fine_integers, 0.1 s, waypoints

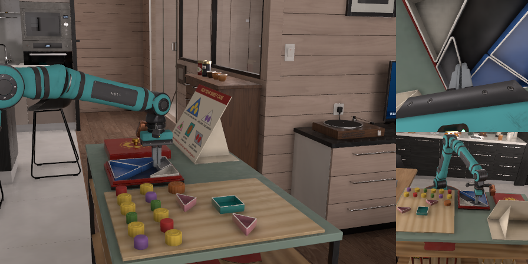R 679 470 37, 0 0 -100, -98 -20 0, 3. Camera 666 -1063 512, 10 97 -23, 99 -10 1
67900,47003,3694,24346,-19843,26,253

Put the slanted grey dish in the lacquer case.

67894,47051,3727,24231,-19960,-28,1353
